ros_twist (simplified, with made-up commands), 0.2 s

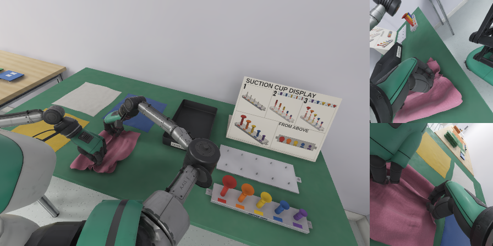R 579 -55 13, 2 0 -100, 27 96 1, 0, tips 18 40 120, 21 57 123, 7 48 124, -13 53 122, -28 55 110. L 428 -16 14, 2 -1 -100, 27 96 -1, 0, tips 17 -54 116, 20 -60 124, 5 -39 121, -13 -48 122, -28 -50 109. Base. Camera 6 -274 619, 74 -11 -67, -4 -99 11

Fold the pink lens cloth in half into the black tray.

right_twist: {linear: {x: -0.002, y: -0.002, z: -0.005}, angular: {x: 0.00, y: 0.00, z: 0.00}}
right_gripper: {position: 0.000}
right_thumb: {thumb_x: 0.002, thumb_y: 0.010, thumb_z: 0.000}
right_index: {index_x: -0.002, index_y: -0.011, index_z: -0.001}
right_middle: {middle_x: 0.002, middle_y: -0.005, middle_z: 0.001}
right_ring: {ring_x: 0.000, ring_y: -0.009, ring_z: 0.001}
right_little: {little_x: -0.001, little_y: -0.009, little_z: 0.000}
left_twist: {linear: {x: -0.001, y: 0.000, z: 0.002}, angular: {x: 0.00, y: 0.00, z: 0.00}}
left_gripper: {position: 0.000}
left_thumb: {thumb_x: 0.001, thumb_y: -0.007, thumb_z: -0.004}
left_index: {index_x: 0.000, index_y: 0.000, index_z: 0.000}
left_middle: {middle_x: 0.000, middle_y: 0.000, middle_z: 0.000}
left_ring: {ring_x: 0.000, ring_y: 0.000, ring_z: 0.000}
left_little: {little_x: 0.000, little_y: 0.000, little_z: 0.000}
cmd_vel: {linear: {x: 0.000, y: 0.000}, angular: {z: 0.00}}
